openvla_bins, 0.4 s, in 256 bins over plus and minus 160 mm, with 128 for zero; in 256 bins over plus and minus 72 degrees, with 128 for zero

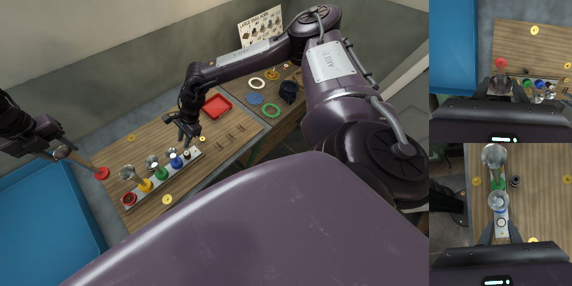R -128 -4 664, -28 68 68, -66 -65 37, 31. L -454 28 485, 0 50 87, 74 -58 33, 49. Camera 751, 0 -50 -87

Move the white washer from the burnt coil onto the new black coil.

128 134 137 128 128 128 72 128 128 127 128 128 128 91
